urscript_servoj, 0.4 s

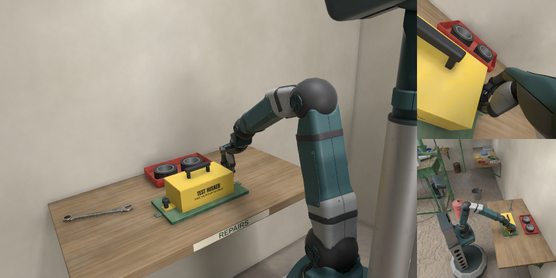R joints 34 8 113 22 0, 501 -277 913, 0 0 -100, 83 -56 0, 15, tips 15 29 124, 24 59 125, 6 60 125. Torso joints 456. Base. Camera -68 630 1434, 55 -76 -34, -82 -56 -7
servoj([0.5901, 0.1349, 1.9763, 0.3818, 0.0007])
rq_move(215)
set_thumb([0.015, 0.029, 0.124])
set_index([0.024, 0.059, 0.125])
set_middle([0.006, 0.060, 0.125])
set_torso([0.456])
set_base([0.000, 0.000, 0.0000])

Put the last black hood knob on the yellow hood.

servoj([0.5897, 0.1408, 1.9817, 0.3710, 0.0014])
rq_move(254)
set_thumb([0.017, 0.046, 0.118])
set_index([0.022, 0.049, 0.122])
set_middle([0.006, 0.053, 0.122])
set_base([0.000, 0.000, -0.0003])
